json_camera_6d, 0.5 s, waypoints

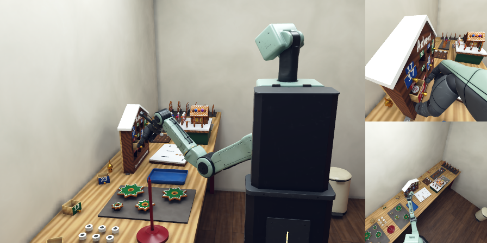R -229 116 1756, -57 78 26, 11 -23 97, 43, tips 19 14 149, 20 99 150, 8 52 89, -13 48 79. Base. Camera 1611, -2 -96 -28
{"arm": {"position": [-0.229, 0.116, 1.756], "rotation": [-0.816, -0.576, -0.043, 0.114, -0.235, 0.965], "gripper": 0.043, "thumb": [0.019, 0.014, 0.149], "index": [0.020, 0.099, 0.150], "middle": [0.008, 0.052, 0.089], "ring": [-0.013, 0.048, 0.079]}, "base": [0.000, 0.000, 0.000]}

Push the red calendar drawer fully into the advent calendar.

{"arm": {"position": [-0.236, 0.121, 1.730], "rotation": [-0.821, -0.569, -0.045, 0.084, -0.199, 0.976], "gripper": 0.043, "thumb": [0.019, 0.014, 0.149], "index": [0.020, 0.099, 0.150], "middle": [0.008, 0.052, 0.090], "ring": [-0.013, 0.048, 0.080]}, "base": [0.000, 0.000, 0.000]}
